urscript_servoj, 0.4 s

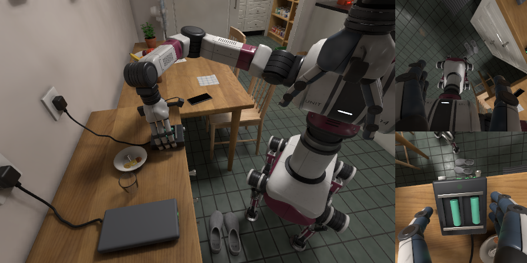R joints 157 75 43 95 -70 -94 -27, 503 -483 38, -11 13 -99, 74 68 0, 113, tips 0 -66 145, 23 64 147, 0 64 147, -23 64 147. L joints 151 5 90 81 132 100 -10, 457 -59 273, 0 0 -100, 0 -100 0, 126, tips 0 76 145, 23 -74 147, 0 -74 147, -23 -74 147. Torso joints 119. Camera 840 -78 502, -58 -46 -67, -58 81 -4
servoj([2.7337, 1.3113, 0.7464, 1.6655, -1.2233, -1.6412, -0.4717]) # right
rq_move(27) # right
set_thumb([0.000, -0.066, 0.145]) # right
set_index([0.023, 0.064, 0.147]) # right
set_middle([0.000, 0.064, 0.147]) # right
set_ring([-0.023, 0.064, 0.147]) # right
servoj([2.6331, 0.0898, 1.5754, 1.4166, 2.3067, 1.7393, -0.1761]) # left
rq_move(0) # left
set_thumb([0.000, 0.076, 0.145]) # left
set_index([0.023, -0.074, 0.147]) # left
set_middle([0.000, -0.074, 0.147]) # left
set_ring([-0.023, -0.074, 0.147]) # left
set_torso([0.119])

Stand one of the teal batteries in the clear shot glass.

servoj([2.8024, 1.2782, 0.7761, 1.6237, -1.1786, -1.7411, -0.4687]) # right
rq_move(28) # right
servoj([2.6317, 0.0899, 1.5746, 1.4172, 2.3063, 1.7384, -0.1764]) # left
